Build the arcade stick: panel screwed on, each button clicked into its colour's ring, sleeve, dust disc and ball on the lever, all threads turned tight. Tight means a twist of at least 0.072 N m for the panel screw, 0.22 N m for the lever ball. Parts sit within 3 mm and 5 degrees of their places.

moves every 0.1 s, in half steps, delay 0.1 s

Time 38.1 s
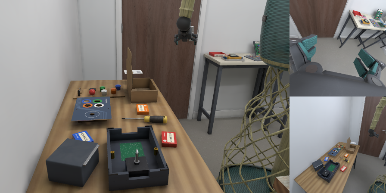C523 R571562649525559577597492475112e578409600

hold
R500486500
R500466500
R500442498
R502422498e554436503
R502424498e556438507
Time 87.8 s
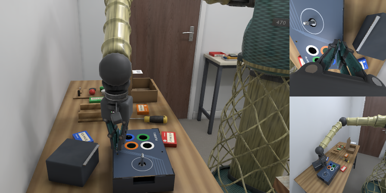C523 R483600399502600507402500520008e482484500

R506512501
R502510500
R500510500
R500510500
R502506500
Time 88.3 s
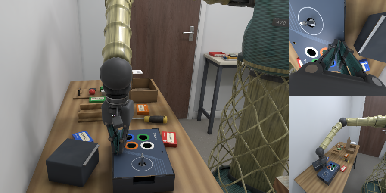C523 R483603399502600507402500520008e483485499

hold
hold
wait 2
R500504500
R502508500500508500500
R508506499500544500500e500508500
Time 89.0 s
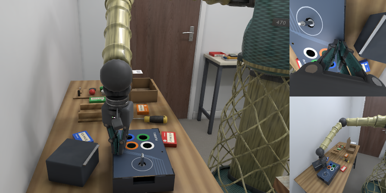C523 R483604399502600507403500522008e483486499

R512506495500584500500e500504500
R515506491500604500500e500498496
R513506489500608500500e500500496
R511506487500606500500e500500498
R507506487500604498500e498496496
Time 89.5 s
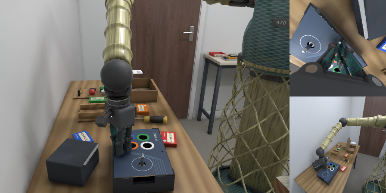C523 R486604397506600503456500590008e483485498

R503506486500604498500e500498496
R501506486500604500500
R499506486500604500500e508470481
R497506486500604500500e518440459
R495506488500602500500e525428448
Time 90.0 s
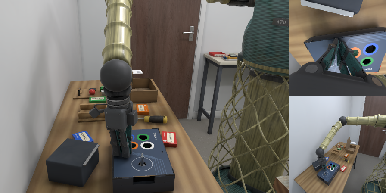C523 R486604393507600496548500588008e485478493

R491506489500602500500e526434450
R489506491500604502500e524450460
R486506495500604502500
R486504497500604500500
R486504501500604500500e523466464
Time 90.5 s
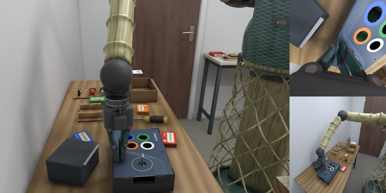C523 R483604391501600492599499512008e491464482

R486504503500604502500e527464460
R485504507500606502500e530466456
R487504509500608502500
R489504511502608500500
R491504513502608500500e541470447
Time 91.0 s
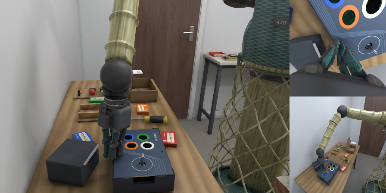C523 R480604392495600495565499424007e499455472

R493504515502608502500e543472447
R497504516502608502500e545474448
R499504516502608502500e544478450
R503504516502608502500
R505502516502608502500
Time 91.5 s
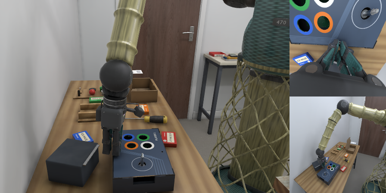C523 R479604396493600502470500405007e510449460

R509502515502608500500
R511502513502608500500e539492461
R509502509502588502500e531496469
R506502504502546502500e515500483
hold
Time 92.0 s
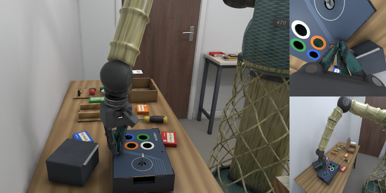C523 R481604398496600507411500455007e518446451

hold
hold
R500502502500500500510
hold
hold
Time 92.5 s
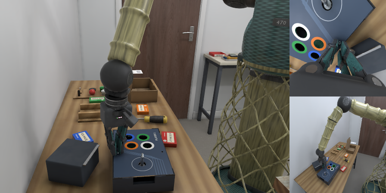C523 R481605399497600506410500456018e518446452

hold
R498500498500478500500
R493498493500432500500
R489498491500398500500
R489496487500386500500
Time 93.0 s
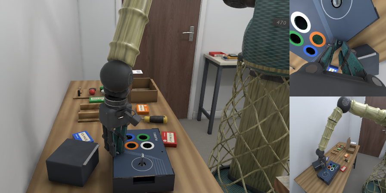C523 R479604398494600505437500422018e514447455

R493496483500384500500e456514546
R498496482500384500500e454518550
R501498484500384500500e456522550
R505500484500384500500e456528550
R509502485500386500500e455532552
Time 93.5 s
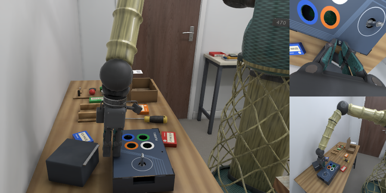C523 R479604393493600497540500408018e503452468

R511500487500388500500e458536551
R513500489500390500500e462536549
R515500493500394498500e466538545
R515500493500396498500e470538542
R516502497500398500500e468546547
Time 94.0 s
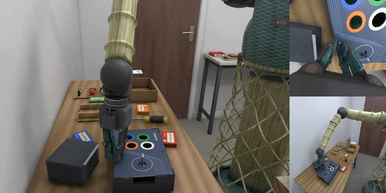C523 R482604391499600493599500485018e493462480

R516500501500398500500e470546548
R516500505500400500500
R514500505500400498500
R513498507500400498500e486530525
R511500511500398500500e486530527
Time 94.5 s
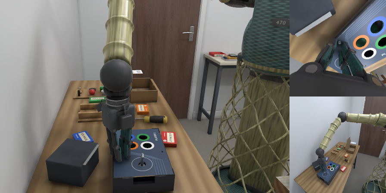C523 R486604392506600495570500571018e487471489

R509500513500398500500e490524519
R507500513500398500500e493520515
R505502514500396498500e493522515
R501500514500394500500e495514510
R497500516500394500500e495514512
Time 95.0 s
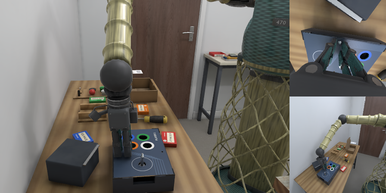C523 R487604396507600501481500598018e485477493

R497500516500396500500e495516508
R493500513500396500500e497508506
R491498509500394500500e498510504
R487498507502390500500e497514506
R490500505502414500500e495520510
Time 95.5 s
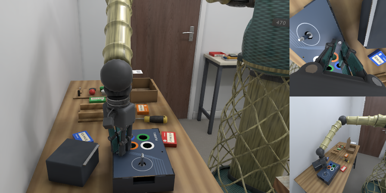C523 R484604399503600507407500538018e484480495

R494500501500458500500
R498500500
hold
hold
hold
